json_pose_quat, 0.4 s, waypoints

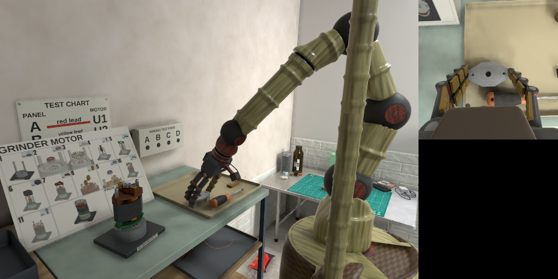R 429 241 44, 50 8 -86, 17 -99 0, 90. Camera -244 781 440, 74 -64 -22, -65 -76 0
{"arm": {"position": [0.429, 0.241, 0.044], "rotation": [0.020, -0.962, -0.081, -0.260], "gripper": 0.090}}

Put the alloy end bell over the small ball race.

{"arm": {"position": [0.429, 0.241, 0.077], "gripper": 0.077}}
